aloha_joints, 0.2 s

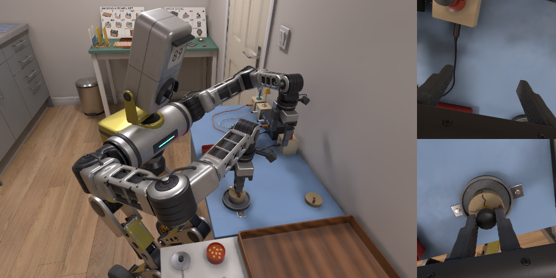R joints 107 5 -88 94 -73 92 -128, 355 59 77, 0 0 -100, 62 -79 0, 26. L joints 122 67 -99 106 -72 107 -95, 385 324 134, 0 0 -100, 69 -72 0, 90. Torso joints 231. Base. Camera 568 -479 663, -43 69 -58, 84 54 3
[2.135, 1.170, -1.721, 1.850, -1.254, 1.864, -1.663, 0.82, 1.864, 0.091, -1.544, 1.649, -1.273, 1.597, -2.241, 0.24, 0.231, 0.000, 0.000, 0.000]

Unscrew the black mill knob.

[2.135, 1.170, -1.721, 1.850, -1.253, 1.864, -1.663, 0.82, 1.865, 0.091, -1.545, 1.649, -1.272, 1.597, -2.240, 0.35, 0.231, 0.000, 0.000, 0.000]
